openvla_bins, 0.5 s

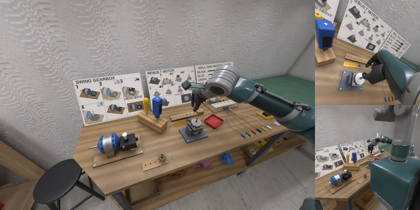R 182 9 523, -1 76 64, 2 -64 76, 9, tips 14 30 124, 15 64 125, 7 44 74, -10 40 66, -21 39 60. Base. Head -9 36. Camera 1363, 0 -81 -59

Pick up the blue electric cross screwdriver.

73 102 127 123 72 85 24 128 128 128 128 128 128 128 128 128 128 128 128 128 128 128 128 128 128 128 128
